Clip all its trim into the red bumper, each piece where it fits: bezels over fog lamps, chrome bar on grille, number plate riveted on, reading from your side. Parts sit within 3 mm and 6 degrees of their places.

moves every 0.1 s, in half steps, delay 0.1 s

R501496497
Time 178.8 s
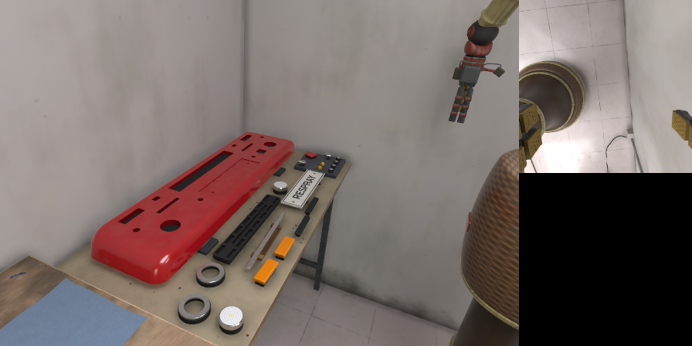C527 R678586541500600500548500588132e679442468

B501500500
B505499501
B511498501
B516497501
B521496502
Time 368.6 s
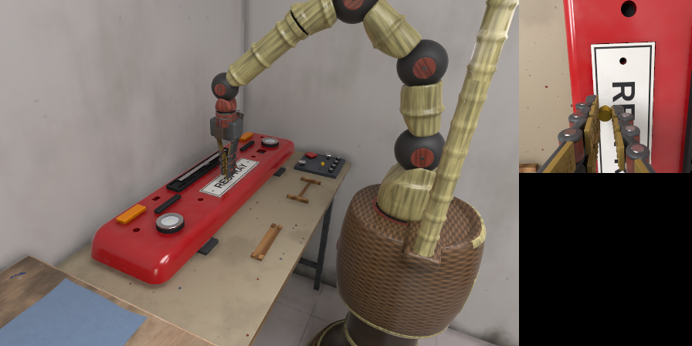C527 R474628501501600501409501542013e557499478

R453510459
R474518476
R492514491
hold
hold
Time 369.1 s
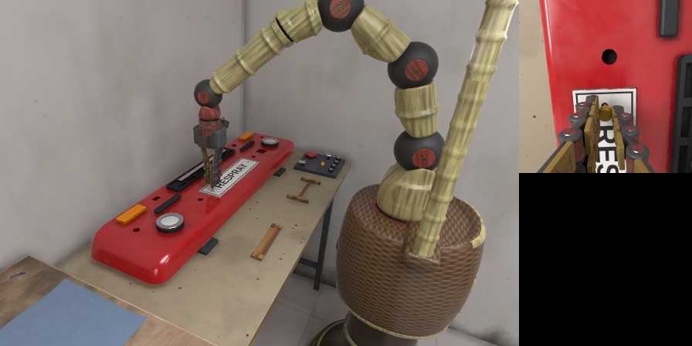C527 R467631494500600500409500542013e552502476

hold
hold
hold
R504498502
hold
R504496502
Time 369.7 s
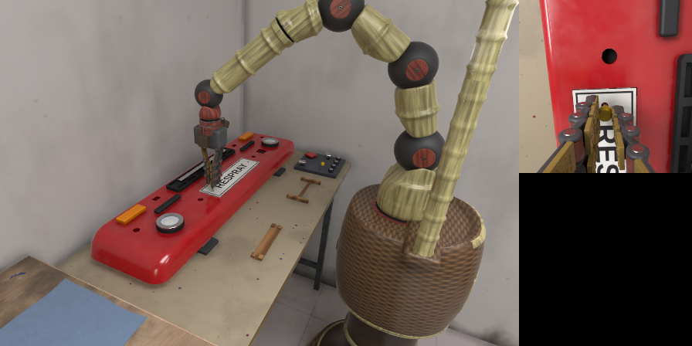C527 R467631494500600500409500542013e552502476

hold
hold
R503498501
R503502501502500499500
R502504499503500498500
R500506500
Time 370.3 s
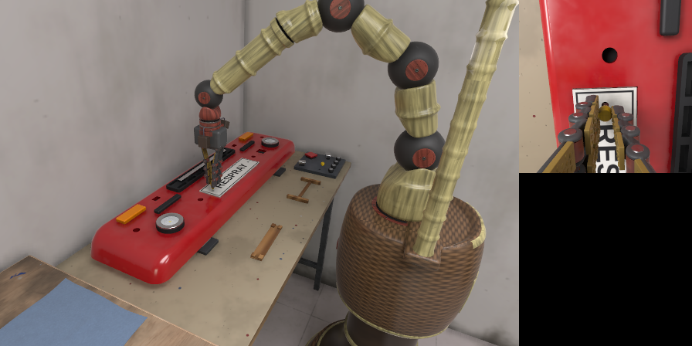C527 R467632494501600501409500542013e552502476

R501508502
R504508502
R503508501
R503508501
R503508501
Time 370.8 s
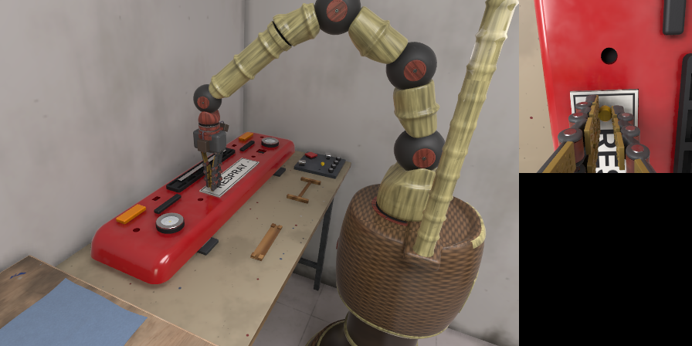C527 R467635494501600502409500542013e550504476

R503508501
R503508501
R503508501
R503510501
R503516501
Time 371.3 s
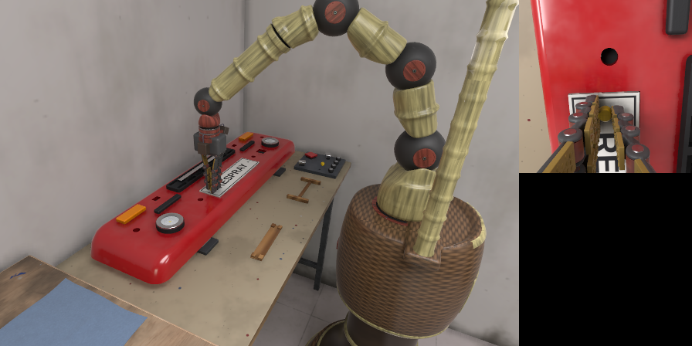C527 R467637494501600502409500542013e549505476

R503520501
R503524501
R503528501
R503532501
R503538501
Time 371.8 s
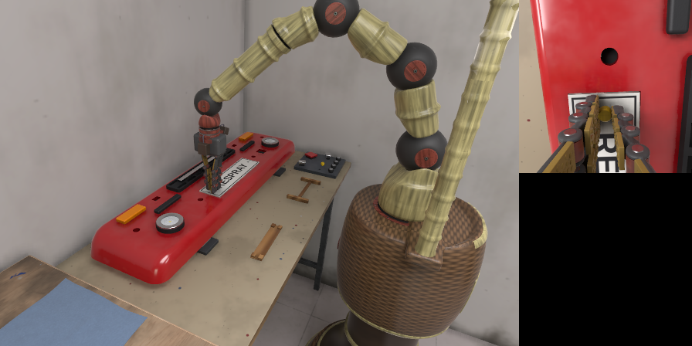C527 R467637495501600502409500542013e548506477

R501498502
hold
hold
hold
hold
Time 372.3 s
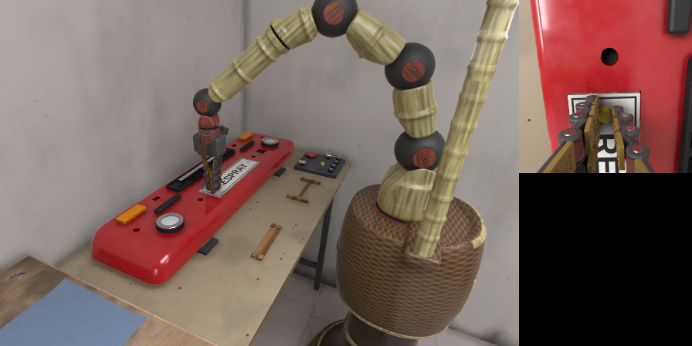C527 R467638495501600502409501542013e548505476

hold
R502492499
R503488501
hold
hold
